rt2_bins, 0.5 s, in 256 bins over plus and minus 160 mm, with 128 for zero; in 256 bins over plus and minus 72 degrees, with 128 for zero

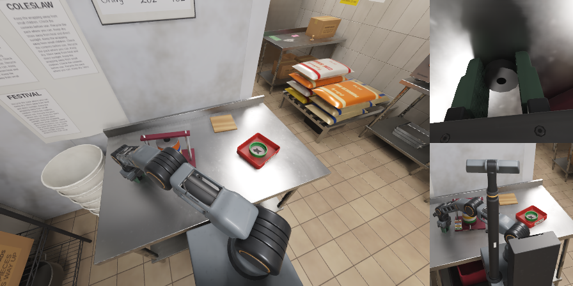R 532 388 14, 0 0 -100, 73 -68 0, 30. Base. Head -18 48. Camera 15 142 747, 63 -21 -75, -31 -95 0

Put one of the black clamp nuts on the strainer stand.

0 131 125 168 128 128 142 252 128 128 128 128 128
